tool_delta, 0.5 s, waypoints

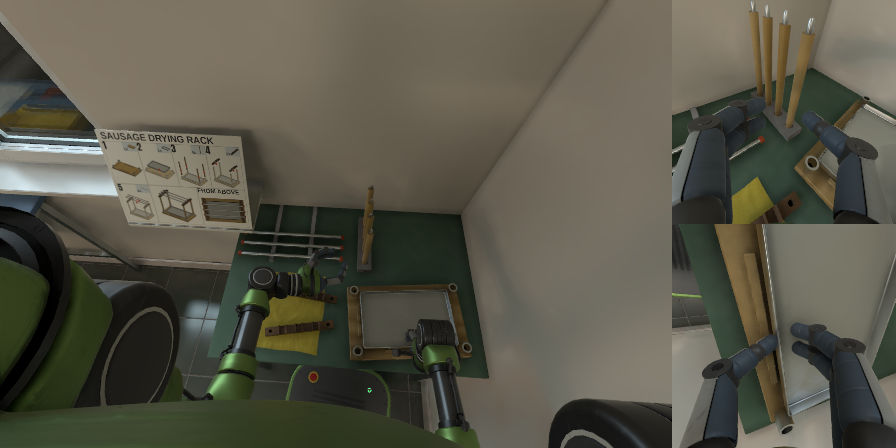R 237 976 137, -1 94 35, -2 -35 94, 14, tips 0 -15 144, 12 16 146, -12 16 146. L 3 822 354, 65 34 68, 72 0 -69, 40, tips 0 29 146, 12 -28 147, -12 -28 147. Base. Camera 1825, 0 86 50, 100 0 0

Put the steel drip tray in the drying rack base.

R500499472496500500518t500482505i500500500m500500500 L510511526500500500501t500500500i500500500m500500500 B500500500
